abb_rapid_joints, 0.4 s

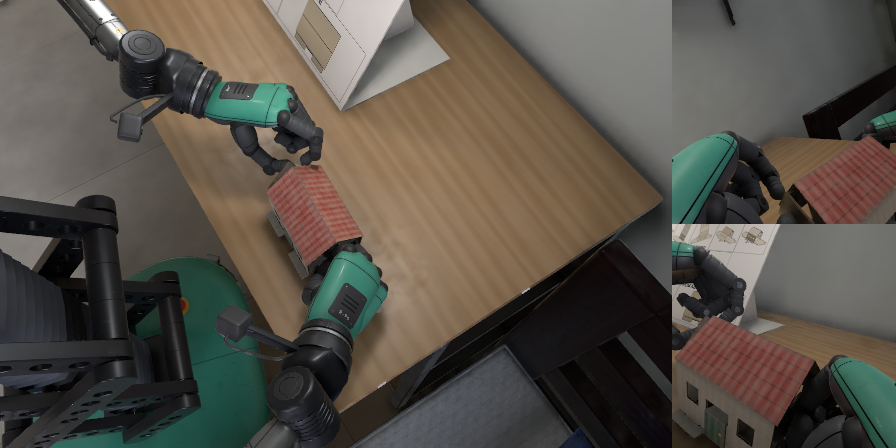R joints 4 40 -31 104 89 -30 -26, 403 -56 12, -4 64 -77, 82 46 34, 0, tips 21 44 81, 17 50 125, 6 43 74, -10 40 66, -22 39 60. L joints 21 58 -64 125 -34 -30 101, 400 45 70, 36 -50 -79, -83 22 -52, 5, tips 18 -33 106, 18 -62 107, 7 -44 74, -10 -40 66, -22 -39 59. Torso joints 297. Base. Camera 362 -306 659, 9 41 -91, 96 -28 -3
T_ROB_R: MoveAbsJ [4.1,40.5,-31.0,104.2,89.1,-30.2,-25.8], vmax, fine, tool0;
T_ROB_R: g_MoveTo 0.0;
T_ROB_R: Set_thumb [20.9,43.9,80.5];
T_ROB_R: Set_index [16.8,50.2,125.2];
T_ROB_R: Set_middle [6.0,43.1,74.4];
T_ROB_R: Set_ring [-9.9,40.3,66.4];
T_ROB_R: Set_little [-22.3,38.6,60.0];
T_ROB_L: MoveAbsJ [21.1,57.7,-64.3,125.2,-33.9,-29.9,101.1], vmax, fine, tool0;
T_ROB_L: g_MoveTo 4.8;
T_ROB_L: Set_thumb [17.8,-32.8,105.9];
T_ROB_L: Set_index [18.2,-61.5,106.9];
T_ROB_L: Set_middle [6.6,-43.7,73.8];
T_ROB_L: Set_ring [-9.7,-40.0,65.7];
T_ROB_L: Set_little [-21.6,-39.3,59.3];
Set_torso [297.5];
Set_base [0.0,0.0,0.0];

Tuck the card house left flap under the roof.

T_ROB_R: MoveAbsJ [4.5,39.8,-31.6,103.0,88.5,-30.3,-25.9], vmax, fine, tool0;
T_ROB_R: Set_thumb [20.9,44.0,80.6];
T_ROB_R: Set_index [13.8,59.7,127.2];
T_ROB_R: Set_middle [6.0,43.2,74.3];
T_ROB_R: Set_ring [-10.2,39.8,66.7];
T_ROB_L: MoveAbsJ [19.9,59.6,-62.9,125.1,-34.8,-28.0,102.8], vmax, fine, tool0;
T_ROB_L: g_MoveTo 6.3;
T_ROB_L: Set_thumb [17.9,-31.8,106.9];
T_ROB_L: Set_index [17.1,-63.2,108.2];
T_ROB_L: Set_middle [6.5,-43.3,73.1];
T_ROB_L: Set_ring [-9.8,-39.9,65.3];
T_ROB_L: Set_little [-21.4,-39.6,59.2];
Set_base [0.0,-0.1,0.0];
